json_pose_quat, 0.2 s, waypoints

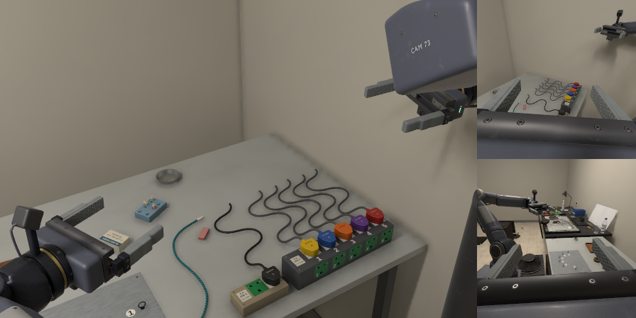R 395 -113 506, -15 99 -7, 98 15 13, 110. L 260 365 446, 72 -69 -7, -70 -71 -5, 110. Base. Camera -325 295 885, 84 -15 -52, -20 -98 -3
{"right": {"position": [0.395, -0.113, 0.506], "rotation": [0.485, -0.440, -0.584, -0.479], "gripper": 0.110}, "left": {"position": [0.260, 0.365, 0.446], "rotation": [0.239, 0.670, -0.293, 0.639], "gripper": 0.110}, "base": [0.000, 0.000, 0.000]}

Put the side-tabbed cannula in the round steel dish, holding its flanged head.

{"right": {"position": [0.395, -0.114, 0.526]}, "left": {"position": [0.260, 0.365, 0.466], "rotation": [0.238, 0.670, -0.293, 0.639]}}
